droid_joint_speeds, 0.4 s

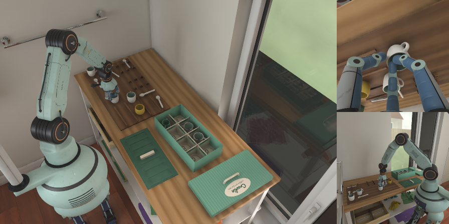R joints 51 33 111 14 25 -12, 289 -386 73, 7 -8 -99, 63 -77 11, 11, tips 0 -23 147, 7 4 147, -7 4 147. Torso joints 281. Base. Camera -956 -32 1274, 58 -35 -73, -52 -85 0

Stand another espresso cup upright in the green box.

[0.00, 0.06, -0.01, 0.03, -0.05, -0.04, 0.93, 0.000, 0.000, 0.000, 0.000, 0.000, 0.000, 0.000, 0.000, 0.000, 0.000, 0.000, 0.000, 0.000]
